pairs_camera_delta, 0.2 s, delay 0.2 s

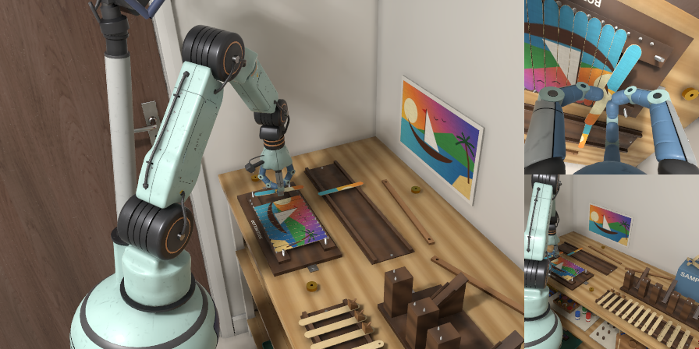R 50 44 1514, 10 84 53, -12 -52 85, 10, tips 0 -21 133, 7 5 133, -6 5 133. Base. Camera 1691, -10 -84 -54

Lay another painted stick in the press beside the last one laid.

position x=-10 y=+18 z=+20 rotation rx=-0.7 ry=-8.8 rz=-5.4 grip=-10 thumb thumb_x=+0 thumb_y=+5 thumb_z=-2 index index_x=-4 index_y=-3 index_z=-3 middle middle_x=+4 middle_y=-4 middle_z=-3 | base forward=+0 left=+0 turn_left=+0.0
